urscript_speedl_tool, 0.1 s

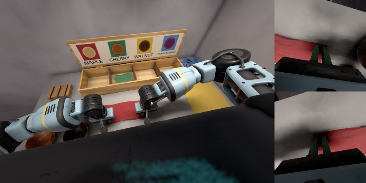R 45 536 205, 0 100 0, -98 0 -20, 14. L -170 536 159, 1 100 0, -98 1 -19, 12. Base. Head -12 55. Camera 550, 0 82 57, 100 0 0

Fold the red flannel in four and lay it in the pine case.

speedl(in_tool([0.000, 0.000, 0.000, 0.00, 0.00, 0.00]), a=5) # right
rq_move(222) # right
speedl(in_tool([0.000, 0.000, 0.000, 0.00, 0.03, -0.03]), a=5) # left
rq_move(220) # left
set_base([0.000, 0.000, 0.00])
set_head([0.00, 0.00])
